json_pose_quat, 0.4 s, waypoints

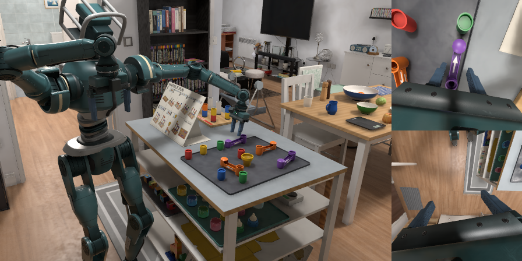R 443 -187 431, 0 0 -100, 0 100 0, 110. L 310 650 84, -5 -17 -98, -98 22 2, 49. Base. Camera 1341 -721 779, -65 66 -38, 71 70 1
{"right": {"position": [0.443, -0.187, 0.431], "rotation": [0.000, 0.000, 1.000, 0.000], "gripper": 0.110}, "left": {"position": [0.310, 0.650, 0.084], "rotation": [0.074, 0.624, -0.777, 0.048], "gripper": 0.049}, "base": [0.000, 0.000, 0.000]}

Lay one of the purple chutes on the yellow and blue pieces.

{"left": {"position": [0.312, 0.650, 0.027], "rotation": [0.073, 0.631, -0.771, 0.049]}}
